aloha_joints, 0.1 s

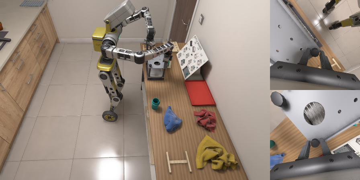R joints 95 18 -91 60 -87 92 -125, 567 -118 191, 0 0 -100, 23 97 0, 34. L joints 110 30 -106 110 104 -79 126, 392 86 190, 0 0 -100, -77 64 0, 34. Torso joints 470. Base. Camera 437 -1365 1238, -7 65 -76, 99 15 3
[1.914, 0.527, -1.851, 1.914, 1.820, -1.384, 2.197, 0.31, 1.651, 0.311, -1.591, 1.039, -1.510, 1.614, -2.185, 0.31, 0.470, 0.000, 0.000, 0.000]

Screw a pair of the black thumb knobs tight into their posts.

[1.916, 0.527, -1.852, 1.915, 1.821, -1.381, 2.236, 0.31, 1.651, 0.311, -1.590, 1.040, -1.510, 1.614, -2.221, 0.31, 0.470, 0.000, 0.000, 0.000]
